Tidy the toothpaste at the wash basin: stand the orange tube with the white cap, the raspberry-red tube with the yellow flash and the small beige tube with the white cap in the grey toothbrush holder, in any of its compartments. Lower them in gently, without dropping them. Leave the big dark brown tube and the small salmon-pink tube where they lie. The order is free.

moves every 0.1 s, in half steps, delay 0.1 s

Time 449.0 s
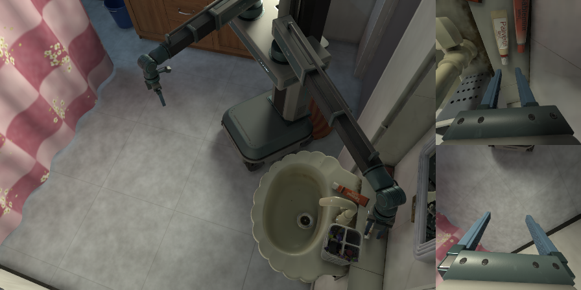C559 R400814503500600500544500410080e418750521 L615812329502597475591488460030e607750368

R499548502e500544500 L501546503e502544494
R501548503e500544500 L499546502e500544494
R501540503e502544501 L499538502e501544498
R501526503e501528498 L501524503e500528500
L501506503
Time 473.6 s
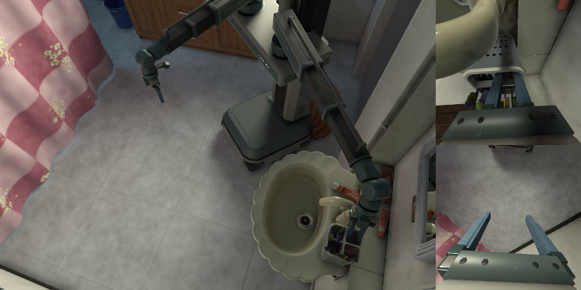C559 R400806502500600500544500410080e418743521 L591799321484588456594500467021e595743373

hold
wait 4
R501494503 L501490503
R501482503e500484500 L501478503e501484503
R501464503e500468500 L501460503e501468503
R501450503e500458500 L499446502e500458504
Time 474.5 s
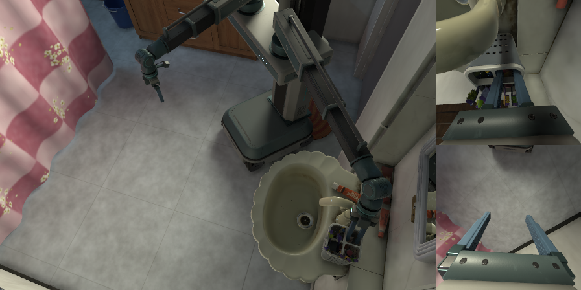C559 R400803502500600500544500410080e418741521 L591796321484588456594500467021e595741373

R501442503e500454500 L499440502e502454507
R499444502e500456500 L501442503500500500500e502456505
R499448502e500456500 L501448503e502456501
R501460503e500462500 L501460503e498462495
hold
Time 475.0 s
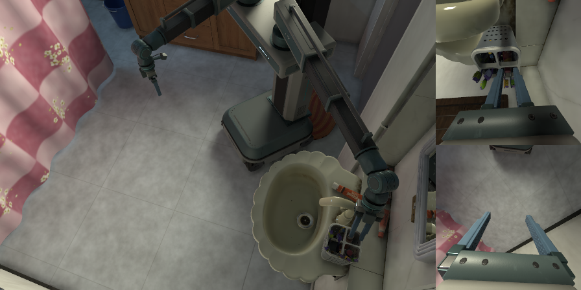C559 R400791502500600500544500410080e418729521 L591783321484588455594500467021e595729374

hold
R499500502
hold
hold
L502496505497506492518
L503496508496512483500
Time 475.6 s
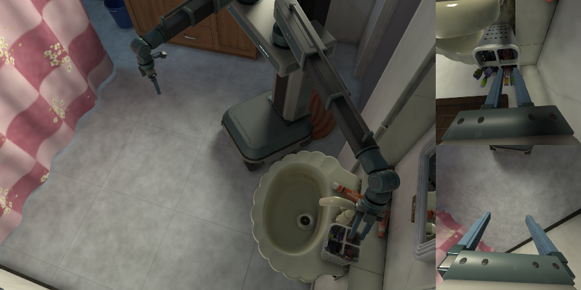C559 R400790502500600500544500410080e418727521 L591782321484588456594500467021e595727373

L505494510493520474500
L507494514492526465500
L508490518492532456500
L504486523491536451500
L502482527492536450500
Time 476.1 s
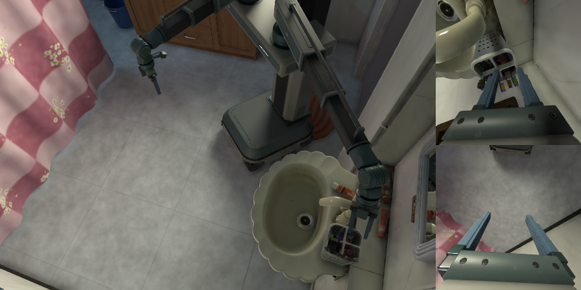C559 R400789502500600500544500410080e418727521 L592782324499588452582473449039e588727379

L502478529495534448500
L498474533496534449500
L494472536499534448500
L490468541499534448500
L491466546501534449500
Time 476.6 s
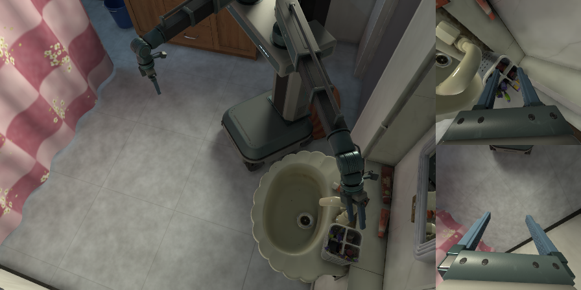C559 R400790502500600500544500410080e418727521 L592777332523580444538440430039e575727391

L488464553503532448500
L487462559506530446500
L489462567509530445500
L493460572511526444500
L497460578515522446500
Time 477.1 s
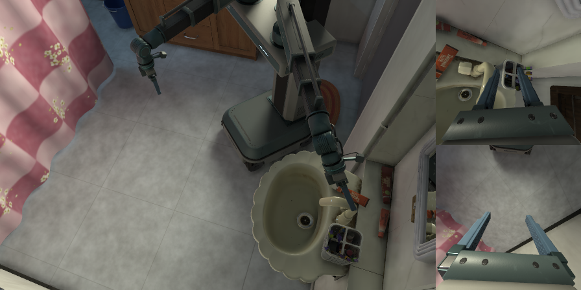C559 R400790502500600500544500410080e418727521 L589768346542566437483438423039e562727410

L500460586518520445500
L508460594522514444500
L516458596524510445500
L522460592524504451500
L525464585522500459500
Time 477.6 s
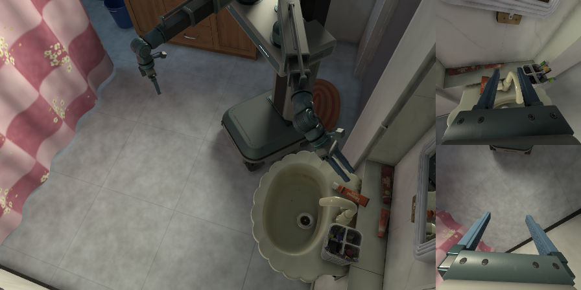C559 R400790502500600500544500410080e418727521 L589759367560552439447468421039e552727433

L521470566517496468500
L516476547513496477500
L509486525
hold
hold
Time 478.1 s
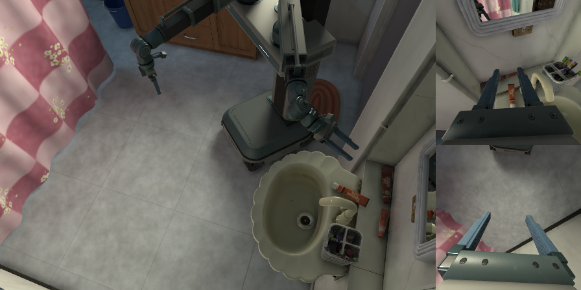C559 R400790503500600500544500410080e418727521 L594752385575540447442500419039e549727443

hold
R501500503 L501500503500500500500
R501506503 L500506504
R501516503e500518500 L500516504e498518499
R501526503e500528500 L499526502e499528497
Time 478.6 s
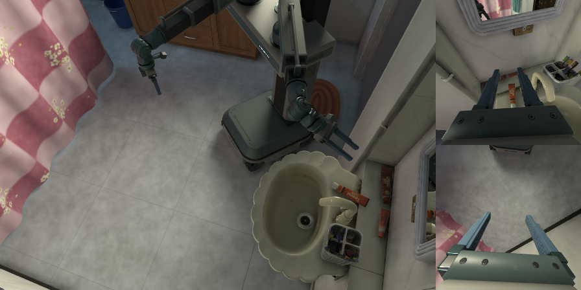C559 R400791503500600500544500410080e418728521 L594753385575540447442500419039e549728443

R499534502e500536500 L499534502e499536497
R499542502e500540500 L501542503e501540498
R501552503e500544500 L501550503e501544496
R501554503e502544501 L501552503e501544496
R501554503e500544500 L501550503e501544496
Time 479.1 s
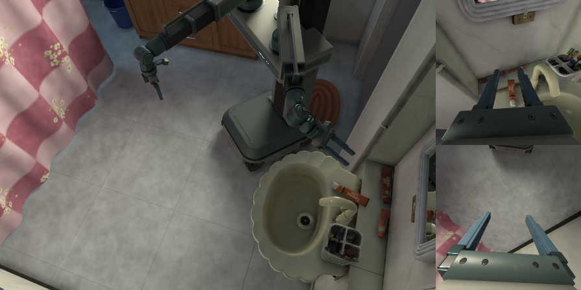C559 R400802503500600500544500410080e418738521 L594765385574541447442500419039e549738443

R501554503e500544500 L501548503e501544498
R501554503e500544500 L501546503e499544497
R499552502e500542500 L501544503e499542497
R499556502e500542500 L501548503e501542498
R501556503e500544500 L501548503e501544498
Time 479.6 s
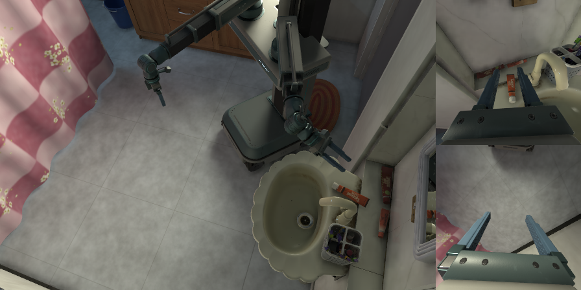C559 R400814503500600500544500410080e418750521 L594778385574541447442500419039e550750443

R502556501e500544500 L501546503e499544497
R502554501e500544500 L499546502e499544497
R499554502e500544500 L499544502e499544497
R499556502e500542500 L501546503e501542498
R501554503e500544500 L501546503e501544498
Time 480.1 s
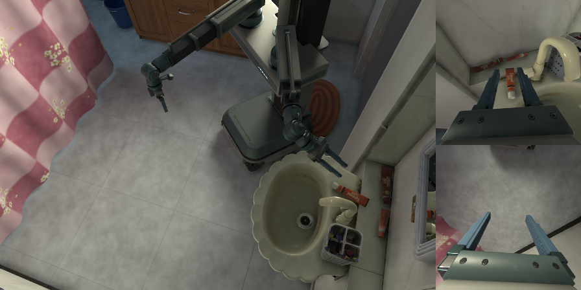C559 R400827502500600500544500410080e418763521 L594790385574541447442500419039e549763443

R501554503e502544501 L501546503e499544497
R501554503e500544500 L501544503e499544497
R499554502e500544500 L501546503e499544497
R499554502e500544500 L499546502e499544497
R501554503e500544500 L499546502e499544497
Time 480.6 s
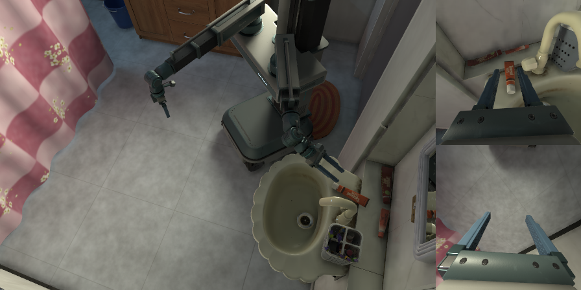C559 R400839503500600500544500410080e418775521 L594803385574541447442500419039e550775443

R501550503e502542501 L501540503e498542499
R502540501e500544500 L501532503e497544501
R500528500e500532500 L501522503e498532499
R499514502e500516500 L501512503e498516499
hold
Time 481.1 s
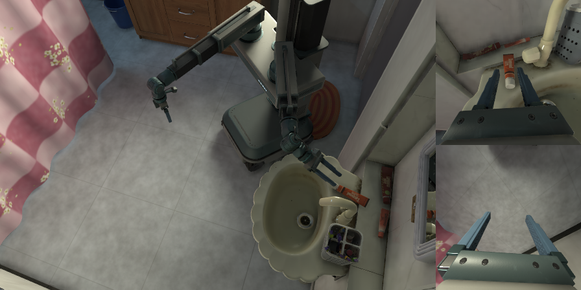C559 R400850502500600500544500410080e418786521 L594812385575540447442500419039e549786443

R501496503
hold
hold
L500506500503500503500
L503516499505500509500
L505524498508500512500
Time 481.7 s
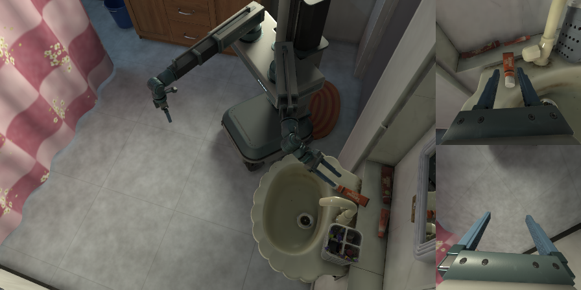C559 R400850503500600500544500410080e418787521 L594814385574542447442500419039e549787443

L506528496510500513500
L505528498510500513500
L502526501507500514500
L501522503506500511500
L502518501507500509500
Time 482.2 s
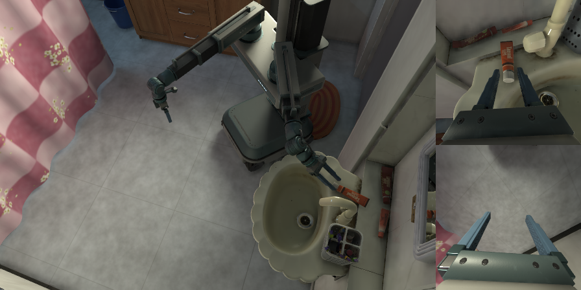C559 R400850503500600500544500410080e418787521 L595821384568554451442500419039e553787440

L502514501506500507500
L501510503504500506484
L499506504502498505500
L499504502
hold
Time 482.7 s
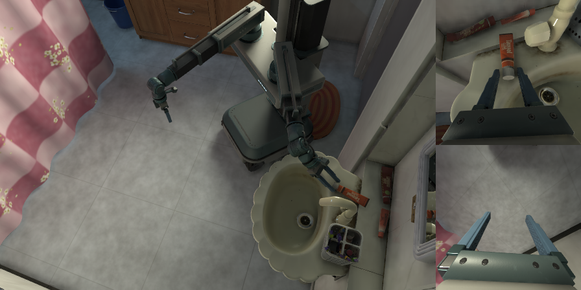C559 R400850503500600500544500410080e418787521 L595825384565560454443500418039e555787438

L501498503500500500500
hold
L501498503500500500494
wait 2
L501496503
R501490503e500494500 L501490503e500494500
R501482503e500484500 L499482502e500484500
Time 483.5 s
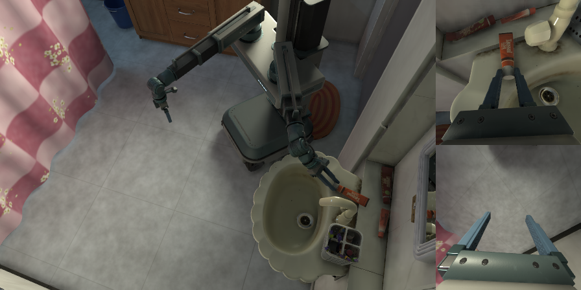C559 R400850503500600500544500410080e418787521 L596825384565561454442500418026e555787437

R499472502e500476500 L499472502e500476500
R499466502e500470500 L499466502e500470500
R501460503e500462500 L501458503e501462503
R501452503e502460501 L501450503e499460502
R500446500e500456500 L501444503e499456504
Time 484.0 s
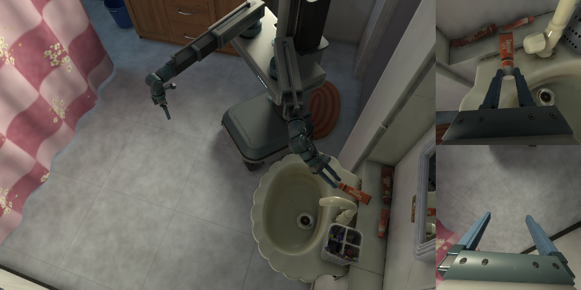C559 R400842503500600500544500410080e418780521 L596817384565561455443500418026e555780437

R500442500e500456500 L499440502e497456503
R501440503e502456501 L499440502e497456503
R501442503e501456503 L501446503e499456502
R501440503e500456500 L501446503e501456503
R501442503e500456500 L502448501e502456501
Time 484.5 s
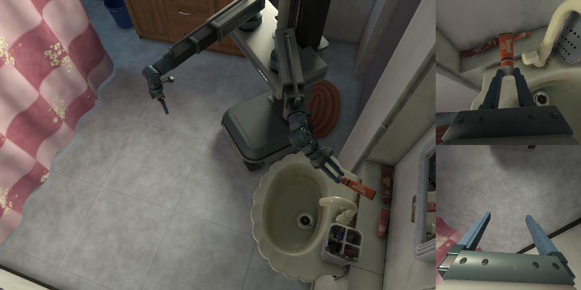C559 R400829502500600500544500410080e418767521 L595804384566560454443500418026e554767438

R499442502e500456500 L501448503e500456500
R499438502e500456500 L501444503e499456504
R501440503e500458500 L501444503e499458504
R501442503e502458501 L499448502e499458502
R501442503e500456500 L499448502e501456503
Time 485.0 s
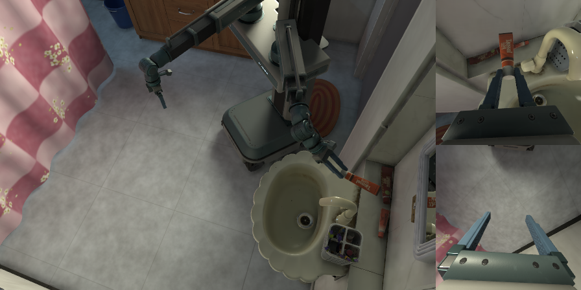C559 R400816503500600500544500410080e418755521 L596791384566559454443500418026e554755438

R499442502e500456500 L501448503e501456503
R499440502e500456500 L501446503e501456503
R501440503e500456500 L501446503e499456502
R501442503e502456501 L501446503e499456502
R501442503e500456500 L501446503e499456502
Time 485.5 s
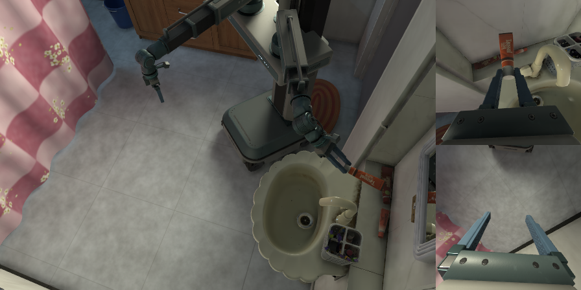C559 R400804503500600500544500410080e418742521 L596779384566560454443500418026e554742438

R501442503e500456500 L501448503e499456502
R501440503e500456500 L501446503e499456504
R499442502e500458500 L501448503e499458502
R499442502e500456500 L499446504e499456504
R501442503e500456500 L499446504e499456504
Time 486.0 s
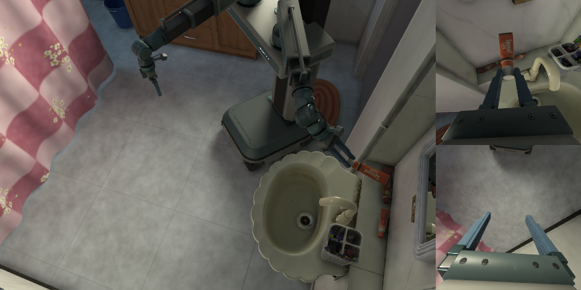C559 R400791502500600500544500410080e418730521 L596766384566560454443500418026e555730438

R501440503e502458501 L501446503e499458502
R501440503e500456500 L501446503e501456503
R501440503e500456500 L501446503e501456503
R501442503e500456500 L501448503e501456503
R499446502e500456500 L501452503e502456501
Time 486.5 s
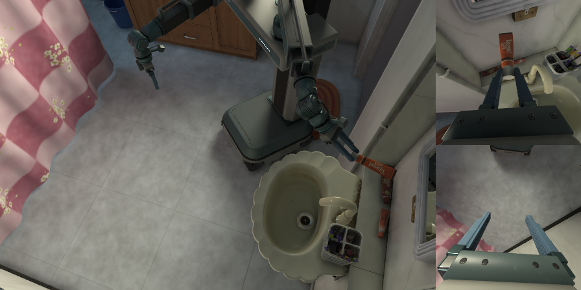C559 R400779502500600500544500410080e418717521 L595754384566559454443500418026e554717438

R499452502e500456500 L501456503e503456499
R501462503e500464500 L501464503e503464499
R501476503e501478503 L500476504e502478501
R501488503e500490500 L499486504e501490503
L499492502
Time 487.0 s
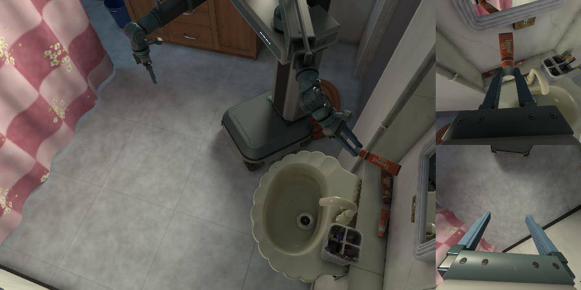C559 R400770502500600500544500410080e418707521 L596745384565561455443500418026e555707437

hold
hold
L501506492500498506500
L499518476500496515500
L496530455500492526500
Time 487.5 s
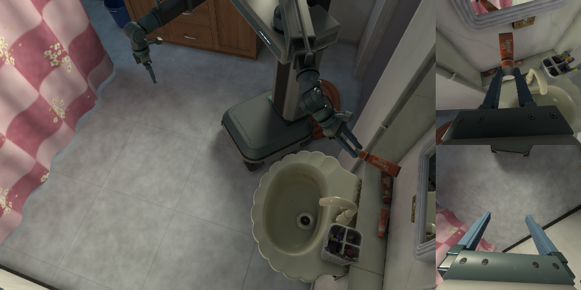C559 R400770502500600500544500410080e418707521 L595747382563563455443498418026e555707436

L494538439497488535500
L488540427489484543500
L482534420483482549500
L482524420478478551500
L484512427474478550500
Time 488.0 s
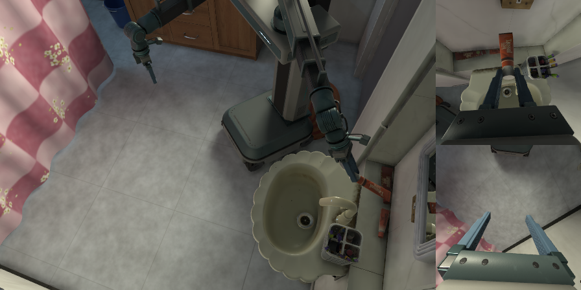C559 R400770502500600500544500410080e418707521 L592757363542580456461472412026e563707417

L488502433473476547500
L489496435473474547500
L493492441475472546500
L496488445477472547500
L501484449479470548500
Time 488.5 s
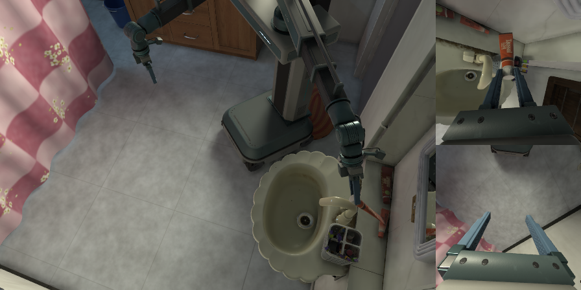C559 R400770502500600500544500410080e418707521 L589758344517581444503443418026e574707405

L504482452481468548500
L505482455485468548500
L508482458487470549500
L509484461494470549500
L510488463497470551500
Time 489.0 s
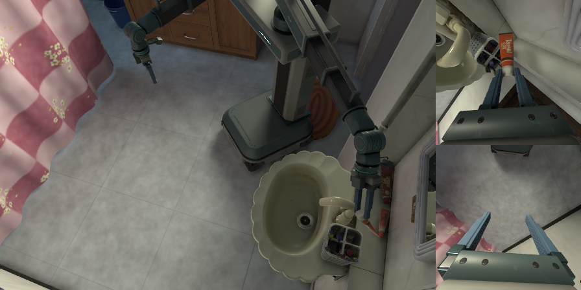C559 R400770502500600500544500410080e418707521 L590755330498576435553445435026e585707397

L507490466503472553500
L507494472509476553500
L504496480513482548500
L499496487516488541500
L497496492515494532500
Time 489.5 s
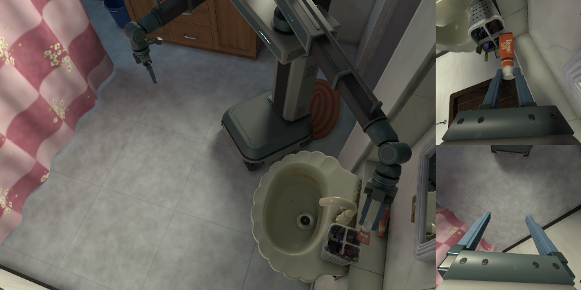C559 R400770502500600500544500410080e418707521 L591754322477575438584483448026e598707386

L496496499511498521500
L499496502506498511500
hold
hold
L502494505500502500500
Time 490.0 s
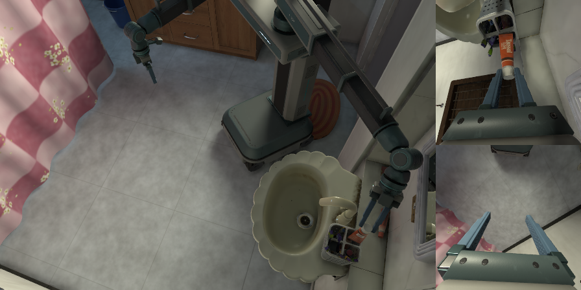C559 R400770502500600500544500410080e418707521 L591754321467575443587499450026e604707381

hold
L503494503
hold
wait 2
R499500504 L501498503
R499510504e500512500 L501508503e500512500
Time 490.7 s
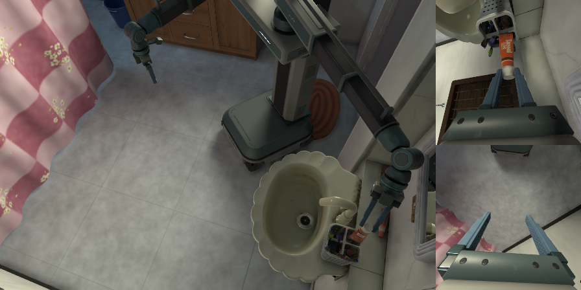C559 R400770502500600500544500410080e418707521 L591754321467575443586499449026e605707381

R501524503e500526500 L500520504e500526500
R501536503e503536499 L499534504e500536500
R501548503e501542498 L499544502e498542495
R501554503e500544500 L501552503e498544493
R499554502e500544500 L501548503e500544496
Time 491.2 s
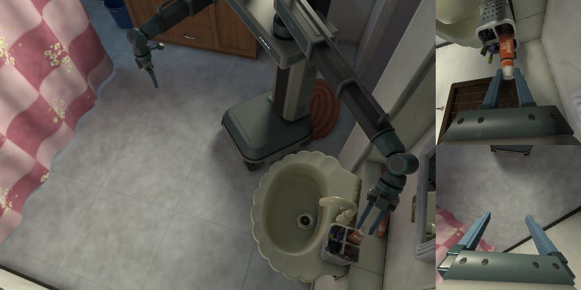C559 R400778503500600500544500410080e418714521 L591764321467576444586499449026e604714381

R499554502e500544500 L501546503e500544496
R501554503e500542500 L501546503e499542497
R501552503e502542501 L501544503e501542498
R501552503e500542500 L501544503e501542498
R501554503e500542500 L501546503e499542497
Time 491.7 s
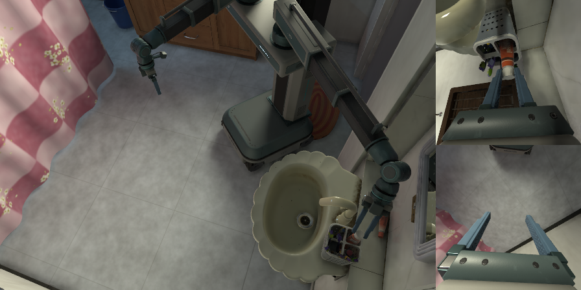C559 R400791502500600500544500410080e418727521 L591776321468576444586499449026e604727380

R501554503e500544500 L501546503e499544497
R499554502e500544500 L499544502e501544498
R499550502e500544500 L499540502e502544501
R501540503e500542500 L501532503e502542505
R501524503e500526500 L501518503e503526503
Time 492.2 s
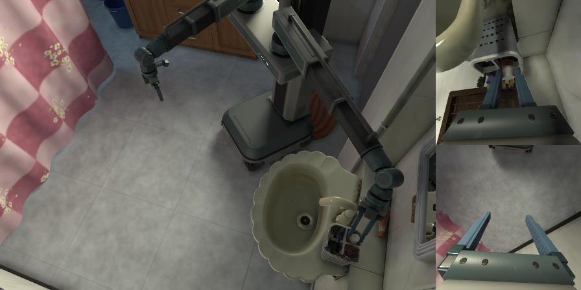C559 R400802502500600500544500410080e418739521 L591788321467576444586499449026e604739380

hold
hold
hold
L501494503498500499510
L501496503498500499504
hold
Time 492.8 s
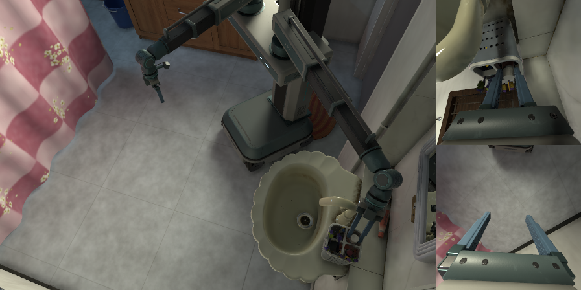C559 R400806502500600500544500410080e418743521 L591790321467575443586499449026e605743381

L501496503
hold
hold
hold
hold
